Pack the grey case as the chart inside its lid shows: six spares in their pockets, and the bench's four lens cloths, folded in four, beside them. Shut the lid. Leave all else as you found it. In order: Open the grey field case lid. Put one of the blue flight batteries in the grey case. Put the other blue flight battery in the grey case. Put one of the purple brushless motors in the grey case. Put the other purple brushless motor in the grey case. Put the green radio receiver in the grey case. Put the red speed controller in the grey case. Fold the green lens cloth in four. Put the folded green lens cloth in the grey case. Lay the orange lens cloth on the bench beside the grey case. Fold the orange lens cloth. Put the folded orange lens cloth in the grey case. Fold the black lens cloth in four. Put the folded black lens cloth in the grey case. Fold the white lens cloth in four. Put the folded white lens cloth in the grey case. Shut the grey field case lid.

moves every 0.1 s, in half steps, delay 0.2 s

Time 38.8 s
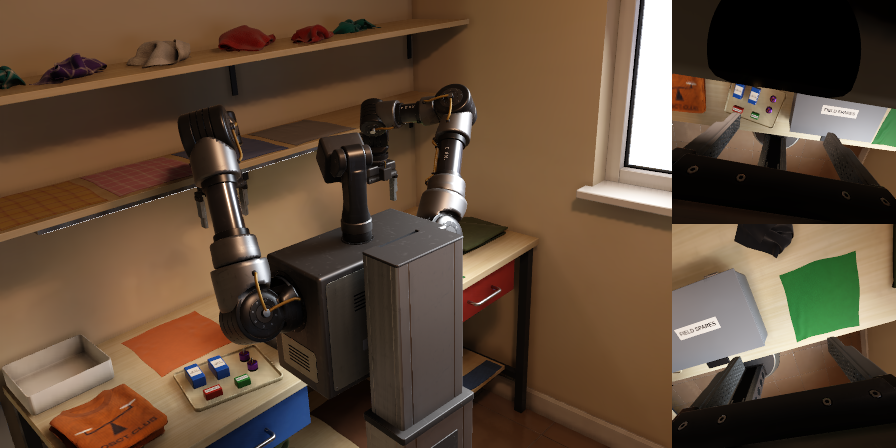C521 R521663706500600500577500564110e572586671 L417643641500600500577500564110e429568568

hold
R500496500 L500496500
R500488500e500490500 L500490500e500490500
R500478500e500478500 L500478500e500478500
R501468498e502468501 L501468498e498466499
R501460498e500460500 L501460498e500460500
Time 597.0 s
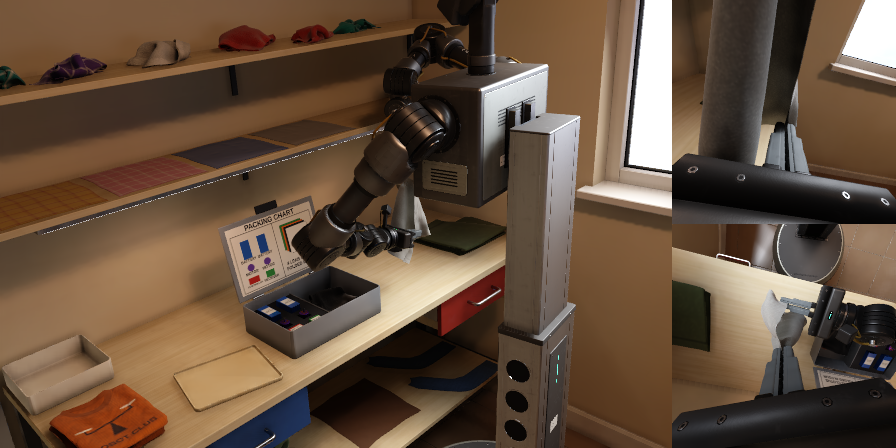C521 R539647716500600500465500406002e569553763 L551689711571521567569500427002e477651610

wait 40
B500500496
B500500484
B500500466
R505500504 L504500502 B500500450
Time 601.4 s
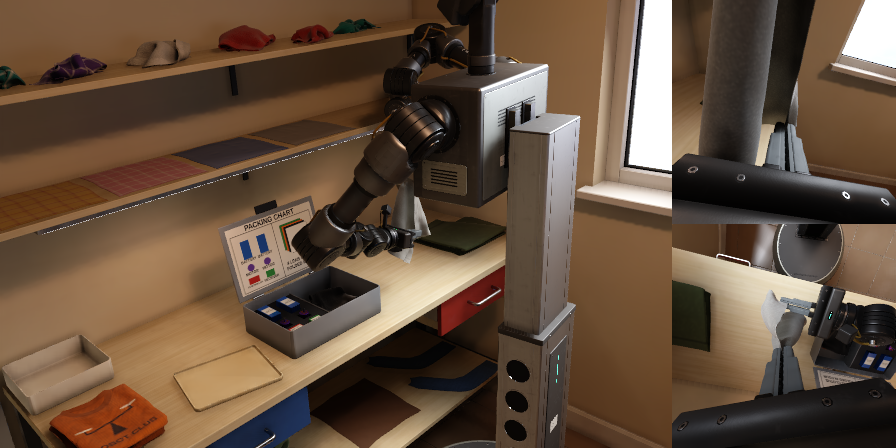C521 R539647716500600500465500406002e569553763 L551689711571521567569500427002e477651610

R507500505 B500500440
L506500502 B500500435
B500500436
B500500442
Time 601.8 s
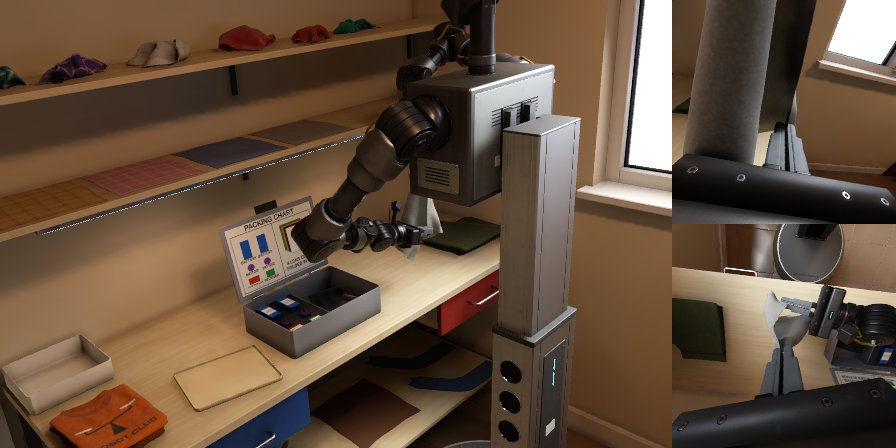C521 R552647723500600500452500412002e588553765 L563689716580521557558500419002e476651625

B500500454
B500500469
B500500486
R496500498 L496500498
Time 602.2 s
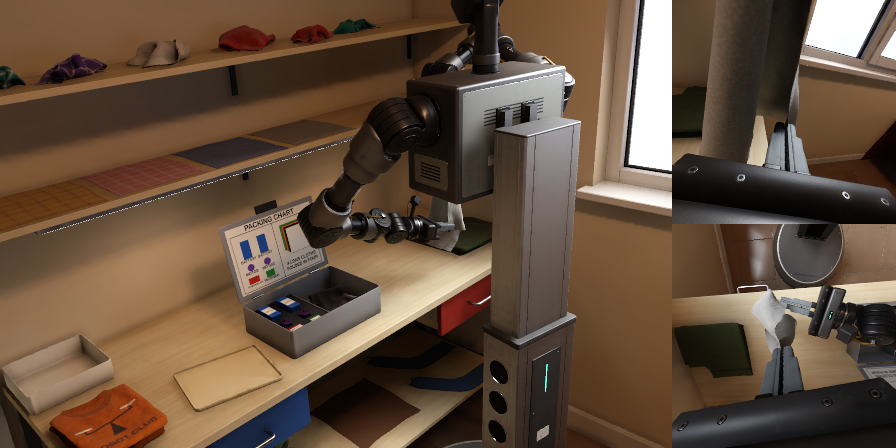C521 R570647728500600500438500422002e613553763 L580689719588521542543500410002e478651645

hold
hold
hold
hold
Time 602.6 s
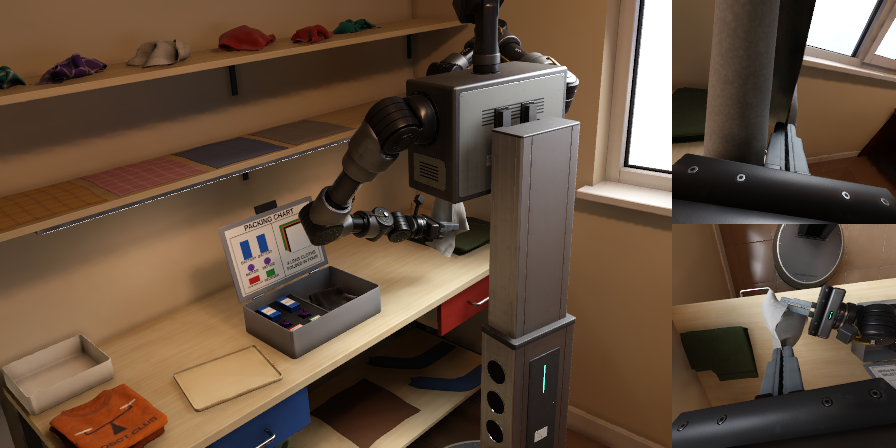C521 R572647728500600500436500423002e616553762 L581689719589521540541500409002e479651648

hold
hold
R503504497500514500500 L491506485493498510500
R506510496500528500500 L483514473488494519500
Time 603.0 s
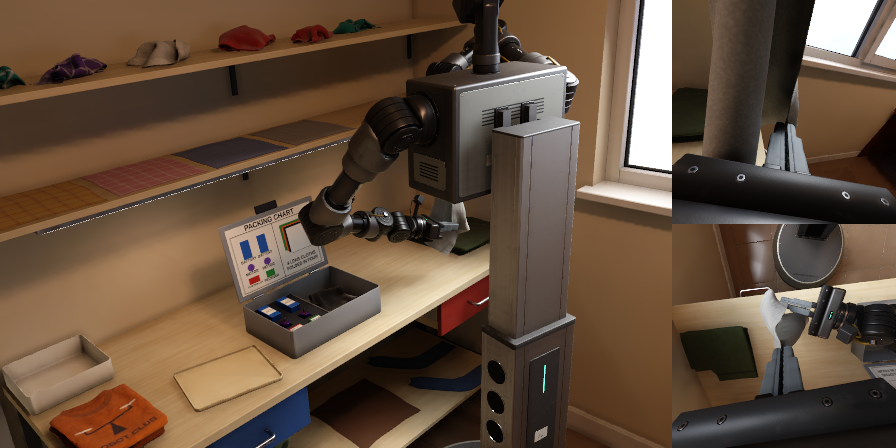C521 R572647728500600500436500423002e616553762 L582689719589521540541500409002e479651648

R509514493500536500500 L480516465485494524500
R511516494500536500500 L479516463484494523500
R513516495500536500500 L476512464484494523500
R512516497500536500500 L475512461483494525500
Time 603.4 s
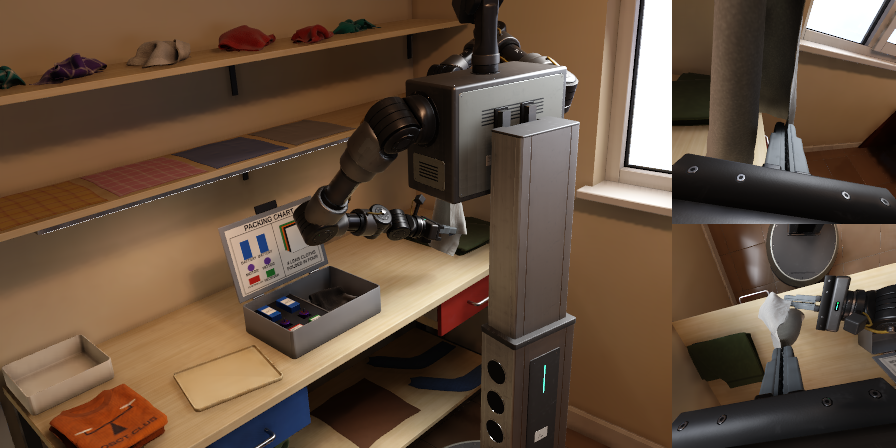C521 R573649728500600500424500435002e616555763 L579691715585533541544498410002e475650646

R511518494500536500500 L473510460483494525500
R512518492500536500500 L472506458484494523500
R512518492500534500500 L470502459485496524500
R514518493500534500500 L468500458483496525500e479468519
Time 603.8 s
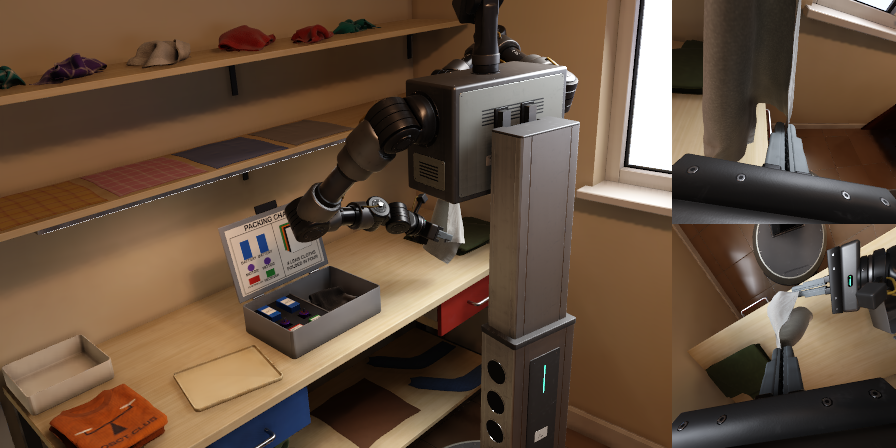C521 R576653727500600500410500457002e616558764 L574694707576552539549495413002e470646645

R516520494500534500500 L469496461483494525500e481464529
R516520494500536500500 L468492463484494523500
R514520493500536500500e497512501 L470488463484494523500
R514520493500536500500e497510501 L469482465483494525500
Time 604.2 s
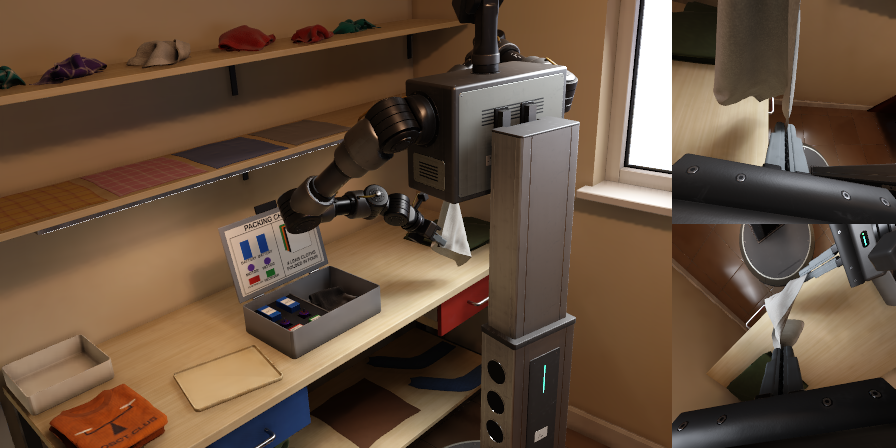C521 R579657725500600500402500480002e617561764 L567694698563569535553494415002e465640647

R514520493500534500500 L470478468483496525500
R514520493500534500500 L471476472483496525500
R516520494500534500500 L475474476484494523500
R516520494500536500500 L476472479483494525500
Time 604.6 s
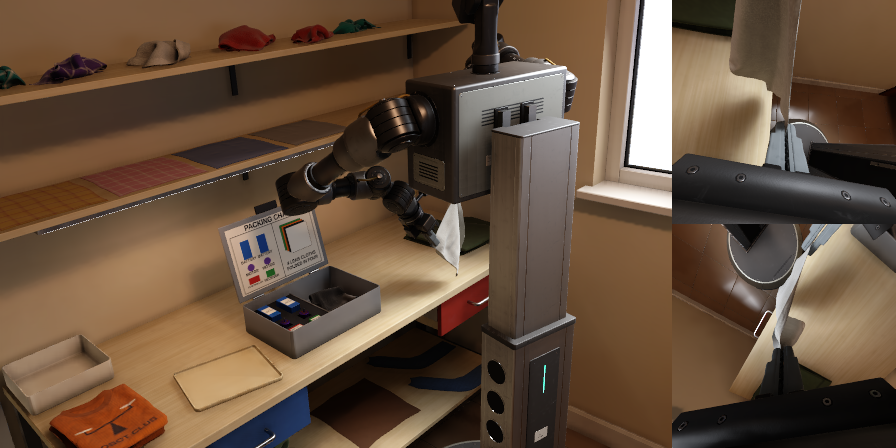C521 R581661724500600500400500507002e616564765 L560690690549582529558494419002e464631658

R514518493500536500500 L478468480483494525500
R513518495500536500500 L481466483483494525500e561396598
R514518493500536500500 L484466487481494524500e568384590
R513516495500534500500 L484468491480494526500e573380579
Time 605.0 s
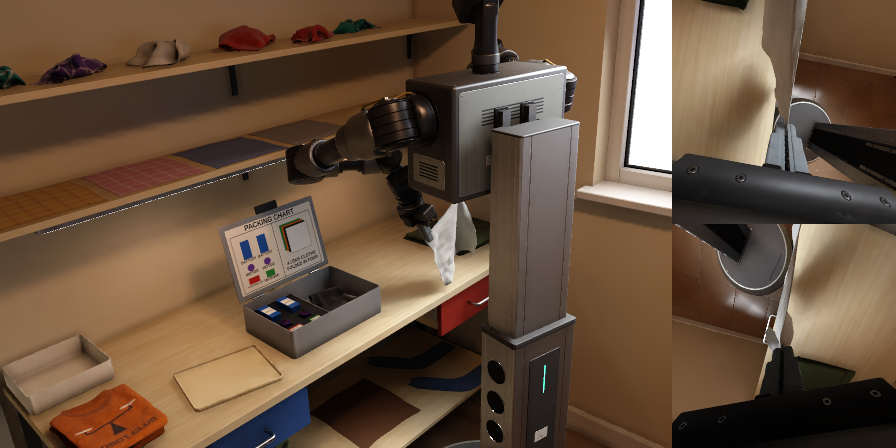C521 R584665723500600500405500532002e616568766 L555684686533592521562495422002e471616676

R511514494500534500500 L486466492482494527500e577386565
R511514494500536500500 L488466493483494525500e577394548
R511514494500536500500 L491468496483494525500e575402538
R510512498500532500500 L492470499484494523500e568426525
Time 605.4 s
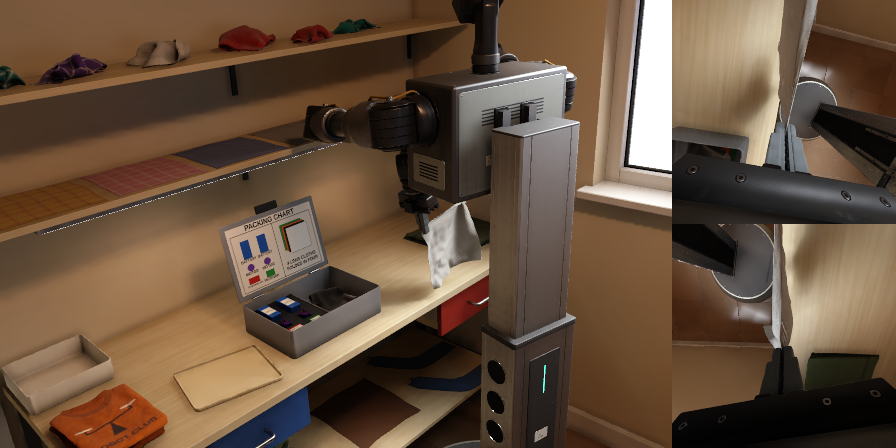C521 R587669721500600500416500555002e617572766 L552677684516598510566497425002e485592692

R507508499501520498500 L496482498489496515500e540460513
Le514490504
hold
hold
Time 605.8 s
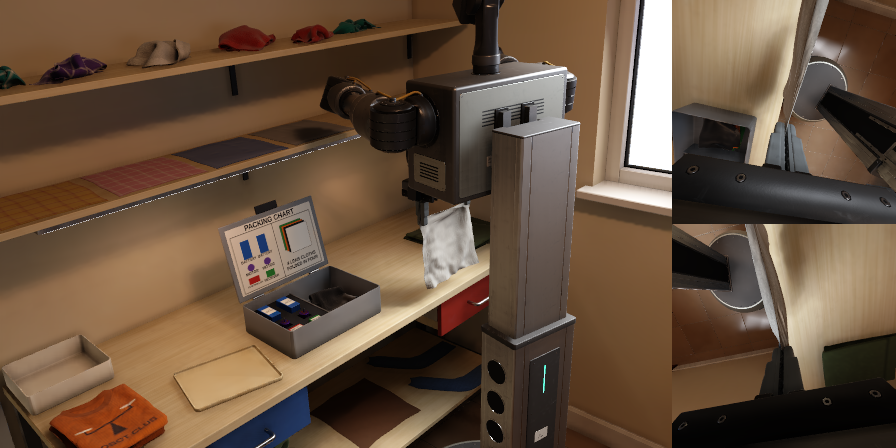C521 R589671720500600500430500572002e617574766 L551671684500600500570500428002e498577698

hold
hold
hold
hold
